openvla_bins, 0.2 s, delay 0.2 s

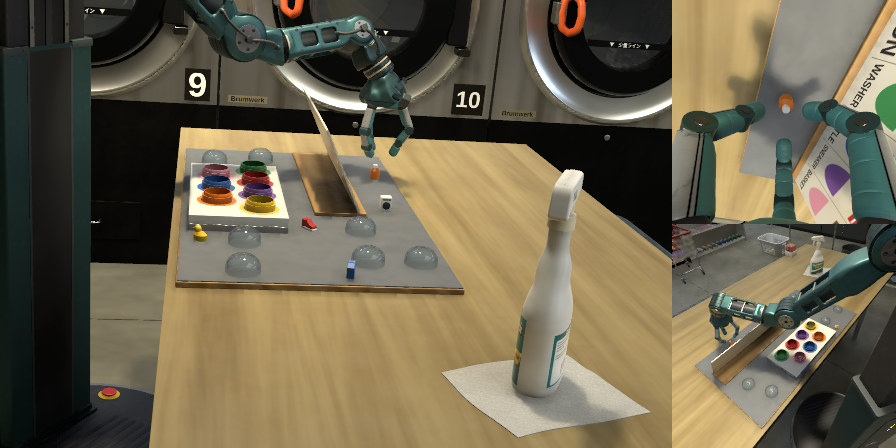R 88 -159 2071, -8 95 31, -99 -10 6, 44, tips 0 -31 152, 26 15 152, -26 15 152. Base. Camera 560, 8 -95 -31

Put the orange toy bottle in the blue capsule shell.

126 140 131 128 128 128 44 128 132 128 125 126 128 131 126 128 128 128 128
